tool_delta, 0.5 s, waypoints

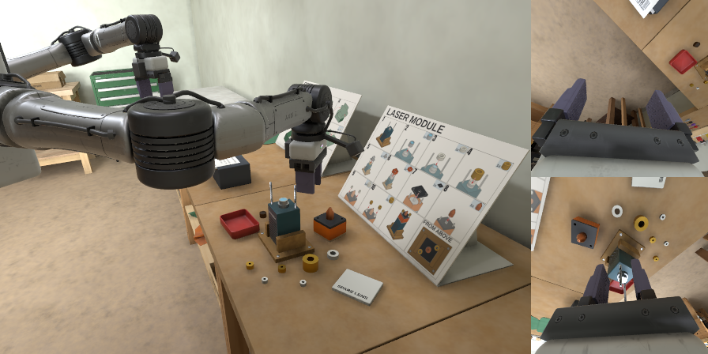R 75 318 677, 0 100 0, -41 0 -91, 37. L -324 165 999, 0 100 0, 77 0 -63, 94. Base. Camera 495, -2 40 91, 100 6 0

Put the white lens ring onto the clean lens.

R556505626500501500500 L500500500 B500500500
